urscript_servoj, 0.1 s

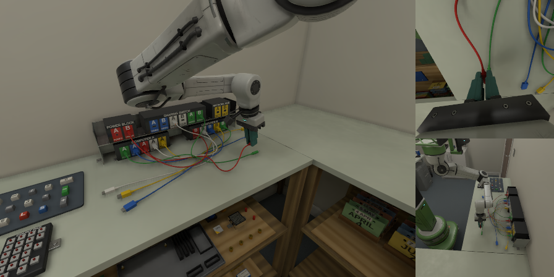R joints -32 66 106 111 -62 -73 0, 646 -226 77, 3 -21 -98, 99 11 0, 11. Torso joints 550. Base. Camera 167 245 419, 78 -44 -45, -51 -86 -3
servoj([-0.5650, 1.1554, 1.8447, 1.9393, -1.0826, -1.2712, 0.0027])
rq_move(226)
set_torso([0.550])
set_base([0.000, 0.000, 0.0000])

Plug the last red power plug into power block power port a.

servoj([-0.7017, 1.1889, 1.8393, 1.9799, -1.1007, -1.2795, -0.0514])
rq_move(255)
